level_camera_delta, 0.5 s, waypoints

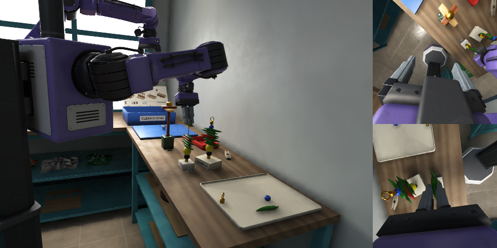R 24 211 954, 15 93 -34, -92 0 -40, 13. L -182 -18 1119, 0 100 0, 81 0 -58, 94. Base. Camera 426, 1 23 97, 100 -6 0

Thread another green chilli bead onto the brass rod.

R500537500500500500495 L500500500
